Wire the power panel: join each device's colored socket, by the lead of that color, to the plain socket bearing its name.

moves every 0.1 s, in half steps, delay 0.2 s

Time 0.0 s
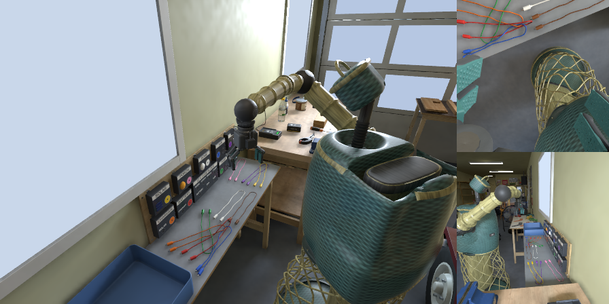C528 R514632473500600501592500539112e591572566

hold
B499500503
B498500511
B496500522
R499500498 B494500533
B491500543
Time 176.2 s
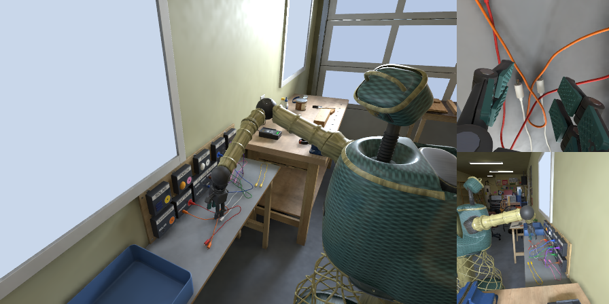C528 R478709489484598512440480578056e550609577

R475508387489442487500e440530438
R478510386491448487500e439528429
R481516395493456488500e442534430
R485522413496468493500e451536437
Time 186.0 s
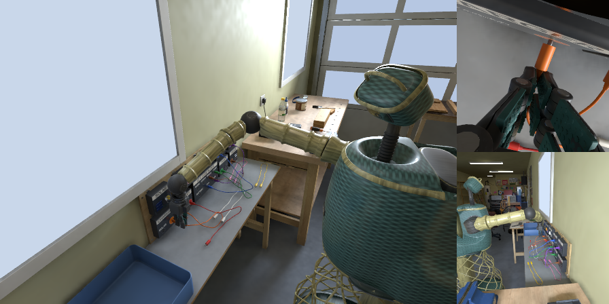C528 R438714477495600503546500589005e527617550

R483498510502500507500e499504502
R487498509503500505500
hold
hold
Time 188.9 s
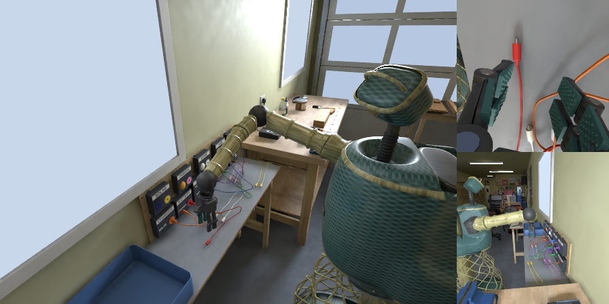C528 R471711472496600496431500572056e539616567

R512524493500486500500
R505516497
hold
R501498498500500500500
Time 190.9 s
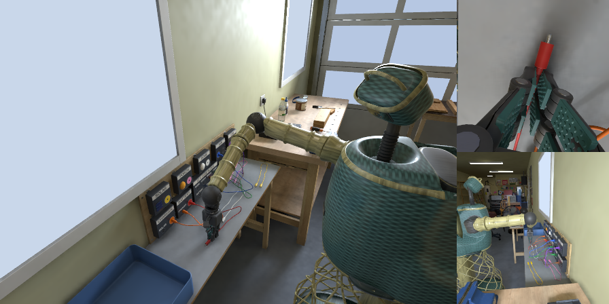C528 R476728470497600496418500557005e536625566

hold
R500488500
R499474502
R501450513500506500500e515474512
R506434524500516500500e527466524
R510430548500532500500e541458538
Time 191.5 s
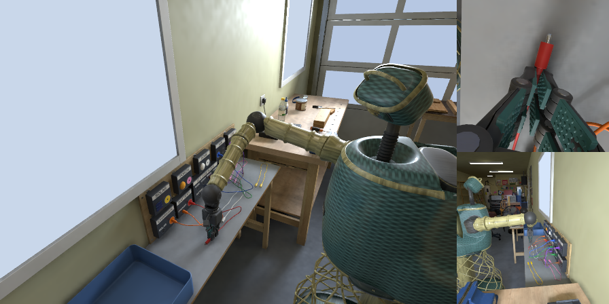C528 R476725470497600496418500557005e537623567

R511440567501546498500e549462547
R512458576501554498500e553474550
R511474580501558498500e553480548
R510486577501560498500e548486542
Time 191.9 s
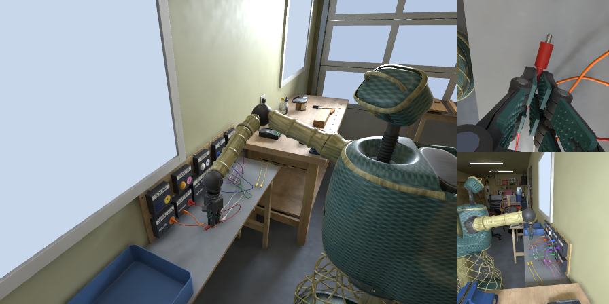C528 R478712479496600496432500574005e545615574

R507492572502562501500e544490537
R503498571502562501500e539492532
R501502571502562499500e536496529
R497504572501562498500e536498529
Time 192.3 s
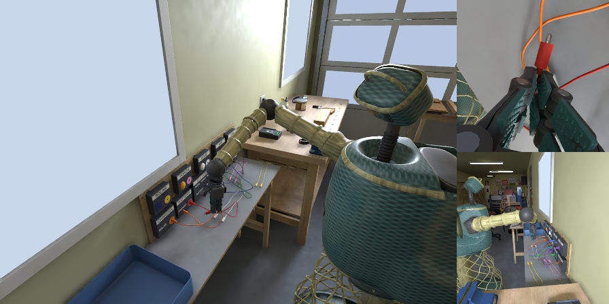C528 R480708496495600498470500596005e556612584

R494510573500560500500e532502526
R491518576502558501500e530506525
R487526577502554501500e525512521
R477530568502544501500e515516514
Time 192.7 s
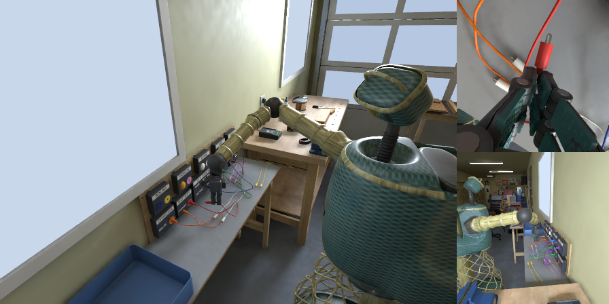C528 R479709511495600500516500599005e563612590

R472528557500532500500
R473520538500518500500
R480512519
R490506508
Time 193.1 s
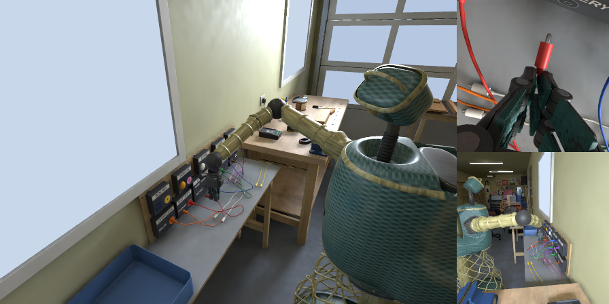C528 R475715526496600502548500588005e567615593

hold
hold
hold
R495500496500502500500
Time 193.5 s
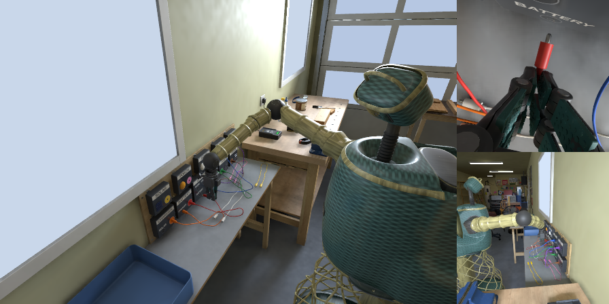C528 R472717529496600502550500587005e566616593

R490500497
R490502497500502500500
R492502500
R489500501
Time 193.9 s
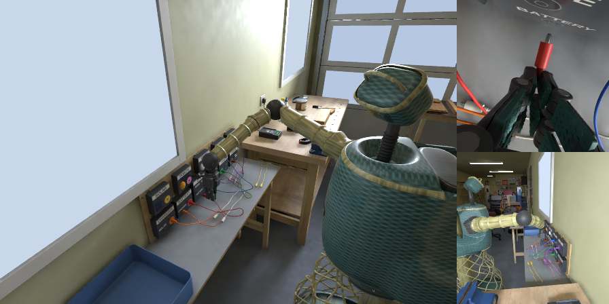C528 R471717529496600502551500586005e565616592

R488498505
R488500505
R488500505e496508499
R488500505
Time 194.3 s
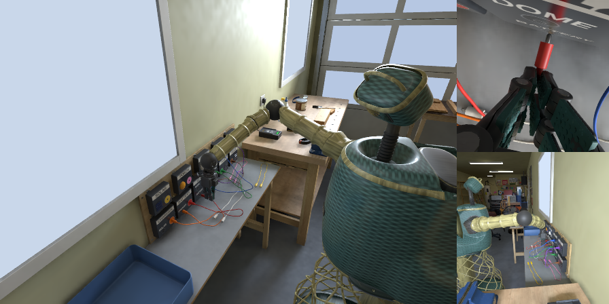C528 R469717530496600502551500586005e564616592

R486500505
R486500506501500502500
R485500508503500505500
R485500508505500505500
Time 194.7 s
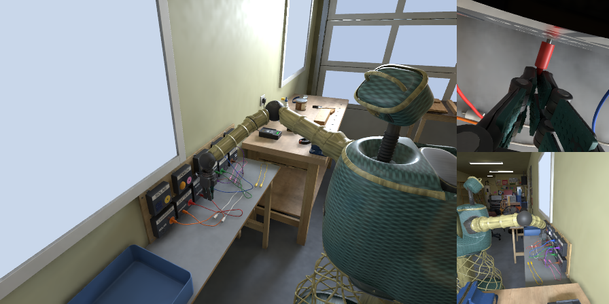C528 R467717530496600502551500586005e563617591

R485498508505500505500
R483498508
hold
hold
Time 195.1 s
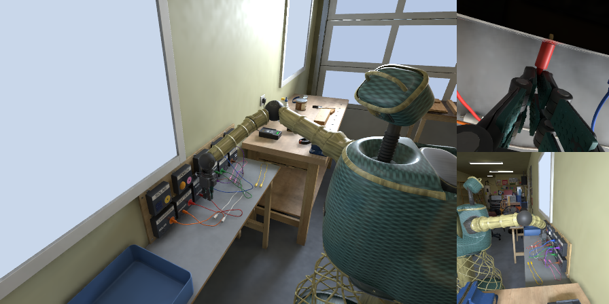C528 R467717531496600503551499586005e562617591

R493498502499500504500
R501498496498500501500
R503498497
R503498497500500500510
R501498496
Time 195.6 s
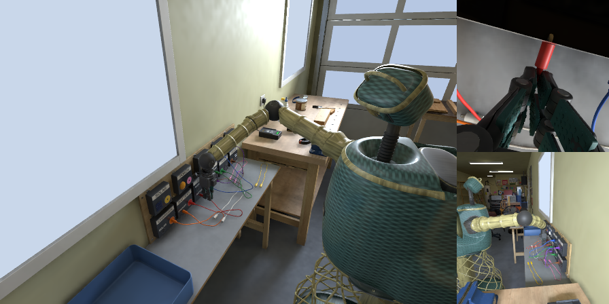C528 R467717531495600503551500586005e563617591

hold
R498500499
hold
hold
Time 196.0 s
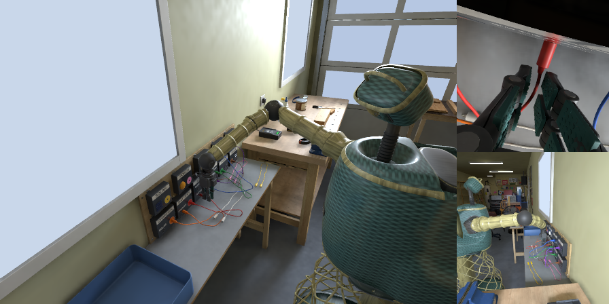C528 R467717530495600503551500586016e563617591

hold
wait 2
R509488496e505500504
R517478490500498500500e512494508
R529470485500480500500e520488512
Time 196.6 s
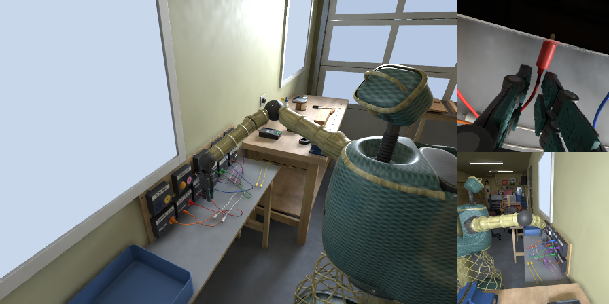C528 R467717530495600502551500586016e563617591

R538470482501460498500e522488512
R543474481501444498500e525492515
R543480479499434498520e525494515
R543484481499430498500e525494515
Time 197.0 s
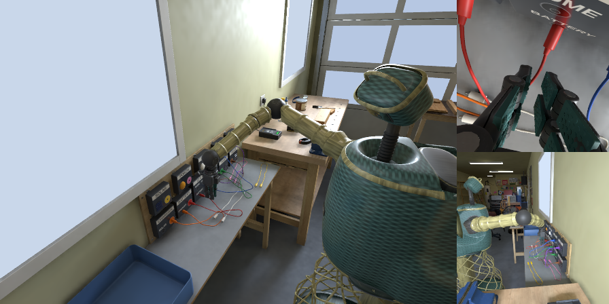C528 R472712528495600502538500592016e567615593

R540488482499430498500e523500515
R540488484501430498500e521504514
R539490486501430498500e518504511
R539494492501430498500e520502512
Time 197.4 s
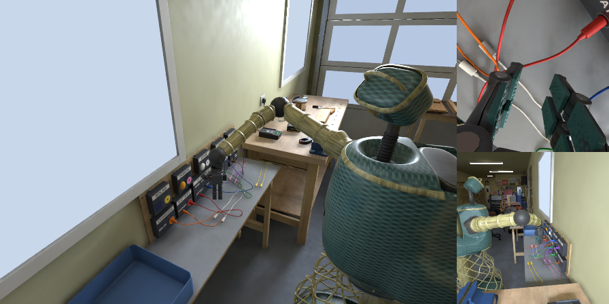C528 R481708524496600500489500599036e572614596

R542498497501430498500e525504515
R543508495501430498500e521508514
R543520495501432498500e516512511
R535530493501438498500e510516509
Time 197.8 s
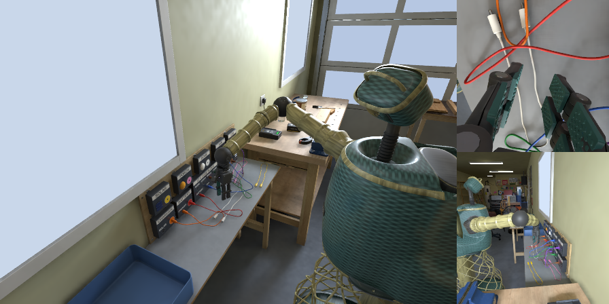C528 R490707522498600499441499581036e577614599

R529536491501446498500e503518505
R516532494502466499500e496514501
R509526496500486500500
R502514499
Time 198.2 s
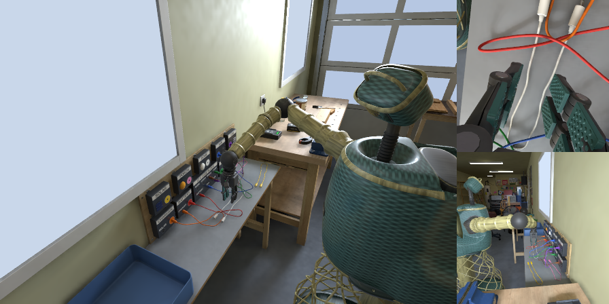C528 R498713521499600499411500546036e579618601

R500506500500500500500
hold
hold
R501516498500500500484
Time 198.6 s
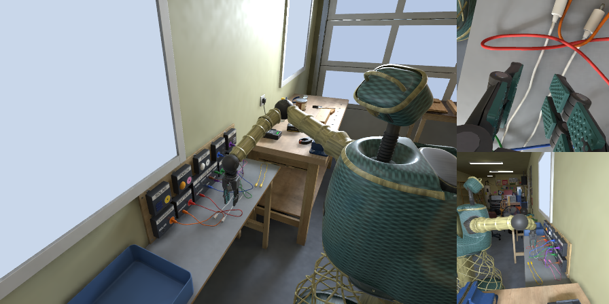C528 R499717520500600499408500540036e579619601

R501534498
R500542500
R500538500e494520500
R501530498e494522500
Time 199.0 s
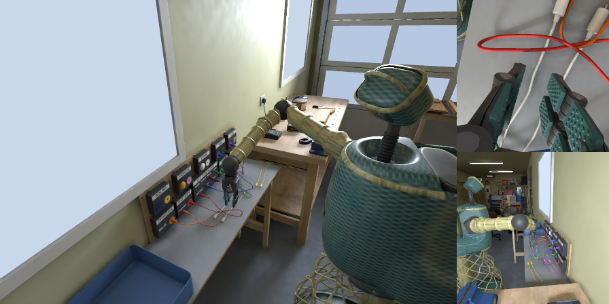C528 R499720520500600499408500540021e578620601

R501522498e494510498
R501514498e496506499
R501508498
R500504500
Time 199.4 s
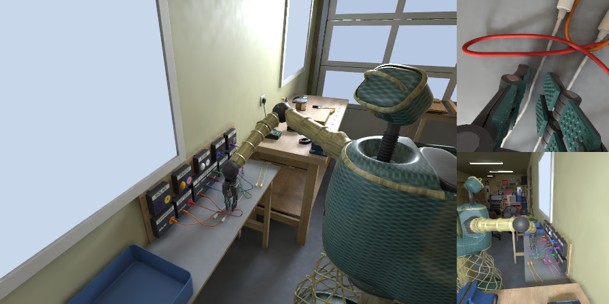C528 R499727520500600499408500540020e576624601

hold
R500502500500500500480
hold
hold
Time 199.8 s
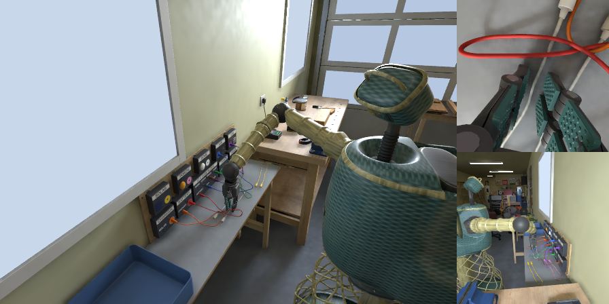C528 R499728520500600500408500540020e576624601

hold
hold
hold
R503496505
R507492512
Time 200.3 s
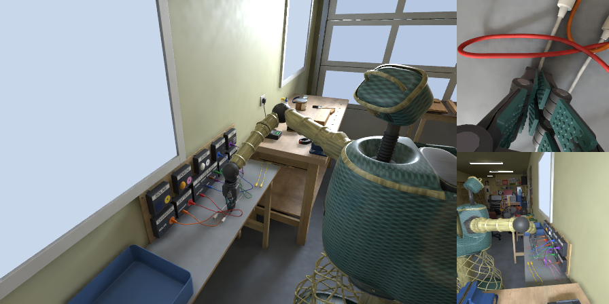C528 R499728520500600500408500540004e576624601

R512490526
R517492536500502500500
R528490541500504500500e549502524
R537486539500510500500e557502526
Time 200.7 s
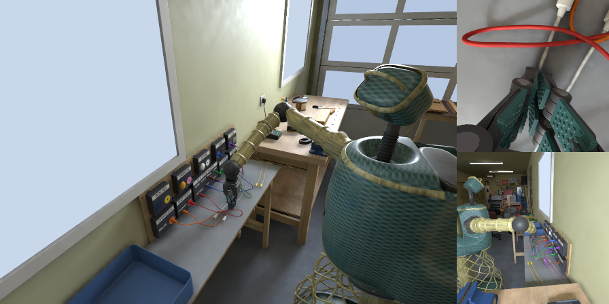C528 R500727523500600499408500540004e579624602

R547488534501522498500e559500527
R553494525501532498500e558502524
R550502520502532499500e550506520
R541508516501526498500
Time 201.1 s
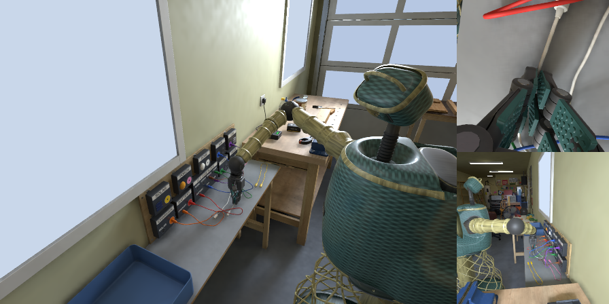C528 R508725531499600499412500547004e591624608

R526510509500516500500
R512512503500506500522
R504508499
hold
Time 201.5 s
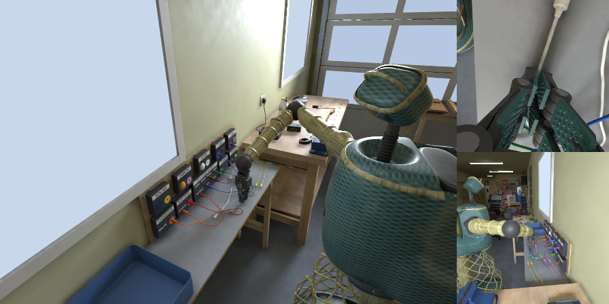C528 R516726535499600499423500563003e600625611

hold
hold
hold
R498488499500500500510
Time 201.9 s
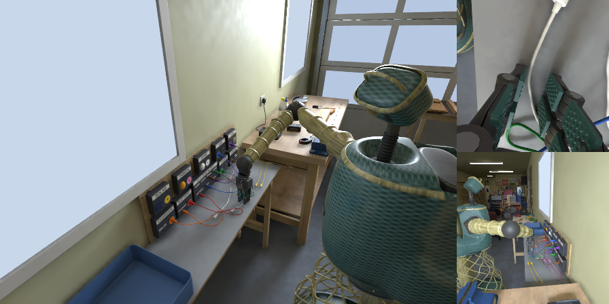C528 R517727535500600499423500564026e600626611

R499474498
R493452496500498500500
R482438491500496500500e495474495
R454448479500490500500e463478484
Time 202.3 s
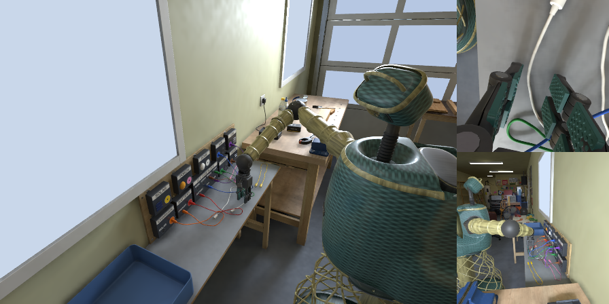C528 R517723535500600499423500563036e600624611

R426468467500486500500e427480470
R409484460501484498500e407484460
R407490460500482500500e410490459
R421500464499484502500e423500462
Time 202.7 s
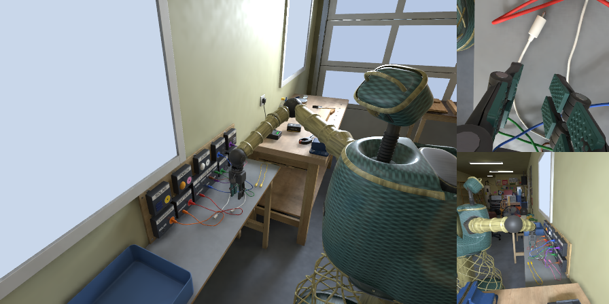C528 R505714530500600499418500557036e593619608

R436508470499488502500
R461518483
R483520493
R498512499
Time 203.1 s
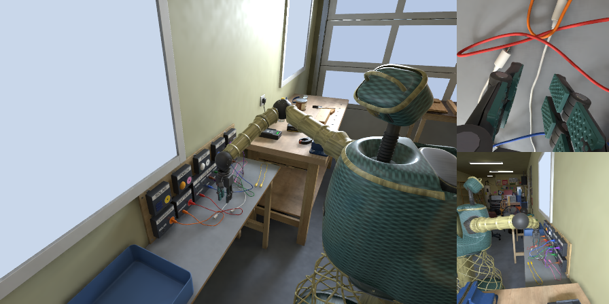C528 R489714523500600499412501548036e576618600

hold
hold
R501500498
R501502498500500500484
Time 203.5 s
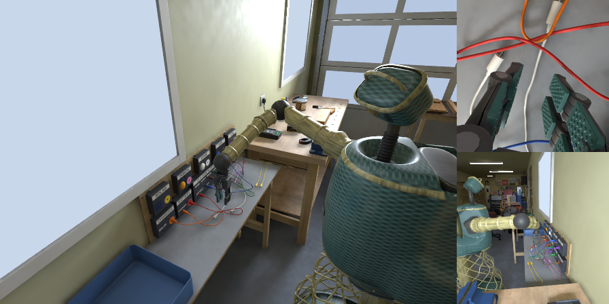C528 R488717523500600499412500548036e573619598

R500518500
R498534499e490520497
R498540499e490520497
R500536500e492518498
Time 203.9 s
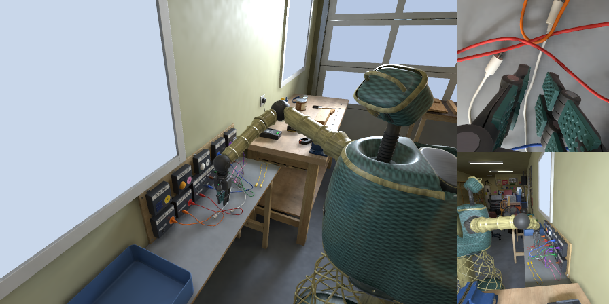C528 R488719523500600499412500548020e573620598

R500528500e494514498
R502524501e494514498
R500516500
R500510500
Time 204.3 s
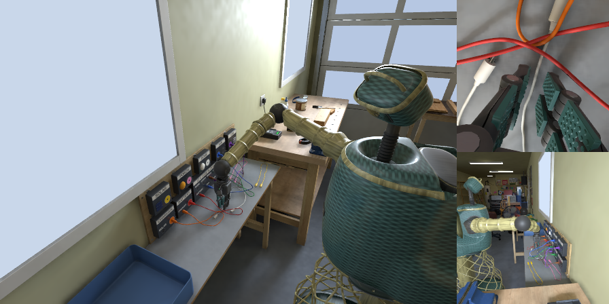C528 R488726523500600499412500548020e571624598

hold
hold
hold
R501504498500500500481
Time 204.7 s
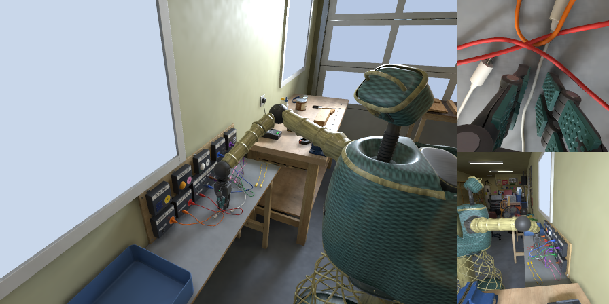C528 R488728523500600500412500548020e571625598

hold
hold
hold
hold
hold
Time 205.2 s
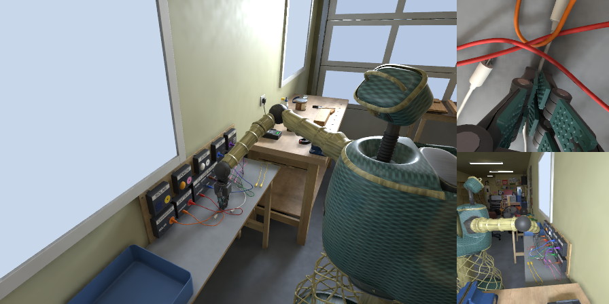C528 R488728523500600500412500548004e571625598

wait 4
R503498505
R507494512
R514490525
R521488535e536500520
R526486542e547498525
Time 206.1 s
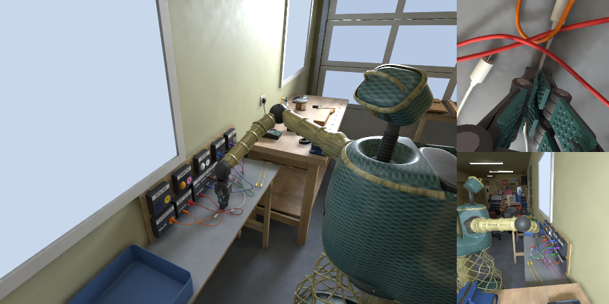C528 R489728524500600500412500548003e572624598

R531486544500502500500e553496527
R538486544501508498500e557496528
R541490540501514498500e553502525
R538498535500514500500
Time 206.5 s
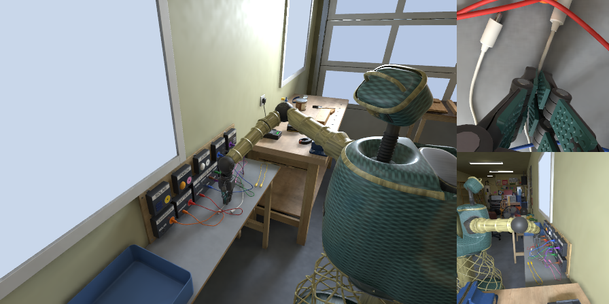C528 R494725533499600499413500549003e582624604

R531506531500510500500
R519510520
R509512507501502498522
hold
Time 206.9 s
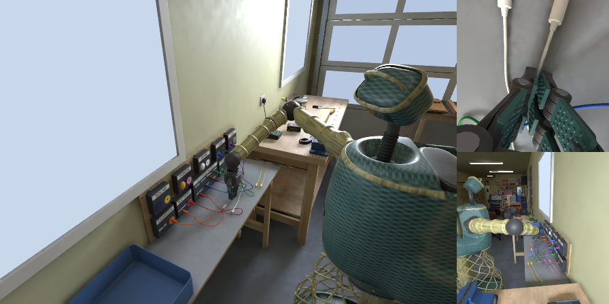C528 R502725541499600499417500556003e593624609

hold
hold
hold
hold
